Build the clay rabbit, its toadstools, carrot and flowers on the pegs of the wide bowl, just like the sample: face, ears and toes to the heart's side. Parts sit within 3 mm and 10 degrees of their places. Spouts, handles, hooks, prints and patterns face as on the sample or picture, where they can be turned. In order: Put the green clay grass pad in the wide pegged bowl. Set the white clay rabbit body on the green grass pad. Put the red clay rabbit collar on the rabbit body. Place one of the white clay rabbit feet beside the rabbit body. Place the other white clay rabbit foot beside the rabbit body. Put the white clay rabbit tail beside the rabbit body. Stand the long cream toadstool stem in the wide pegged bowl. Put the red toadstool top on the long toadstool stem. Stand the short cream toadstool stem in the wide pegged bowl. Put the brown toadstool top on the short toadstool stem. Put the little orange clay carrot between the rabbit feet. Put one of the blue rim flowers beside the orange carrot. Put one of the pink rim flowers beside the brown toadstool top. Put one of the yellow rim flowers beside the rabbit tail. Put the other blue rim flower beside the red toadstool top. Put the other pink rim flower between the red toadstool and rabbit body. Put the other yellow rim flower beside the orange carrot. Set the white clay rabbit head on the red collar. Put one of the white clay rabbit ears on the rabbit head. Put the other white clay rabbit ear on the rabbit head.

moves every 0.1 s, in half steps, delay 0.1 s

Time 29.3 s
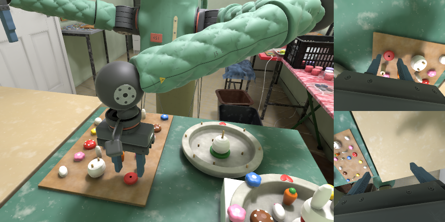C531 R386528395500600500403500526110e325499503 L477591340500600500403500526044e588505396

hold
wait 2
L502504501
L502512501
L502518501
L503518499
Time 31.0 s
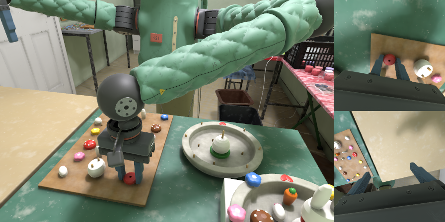C531 R386528395500600500403500526110e325499503 L477597339500600500403500526033e588509395

L504472502e487492499
L511454505
L524442510
L541440517
L557450525
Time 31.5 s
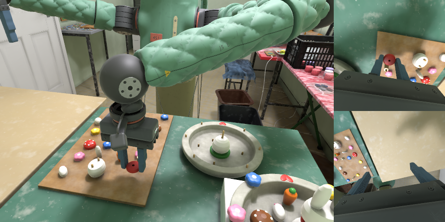C531 R386528395500600500403500526110e325499503 L482585341500600500403500526033e594503398

L574458530e560482522
L587466536
L596472539
L595480541
L596482539e581506535
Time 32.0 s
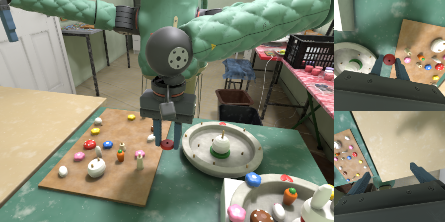C531 R386528395500600500403500526110e325500503 L504577351500600499403500526033e617499407

L598484540e575504537
L594486539e576506542
L594486541e575512544
L589488536e569514543
L578494532
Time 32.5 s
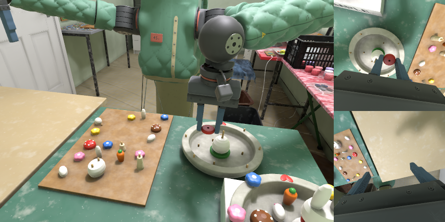C531 R386528395500600500403500526110e325500502 L530574361499600500403500526033e640500421

L549506522
L523514512
L507510505
L499502502
L499496502
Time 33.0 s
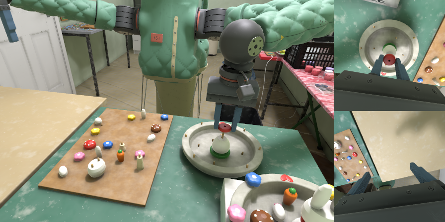C531 R386529394500600500403500526110e325500502 L537577364500600500403500526033e646503425

hold
hold
hold
L497498501
hold
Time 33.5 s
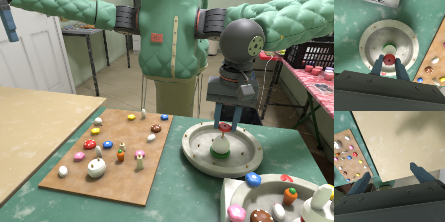C531 R386528395500600500403500526110e325500502 L536577364500600500403500526033e646503425

L497496503
hold
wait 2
L502498501
L502502501
L502504501
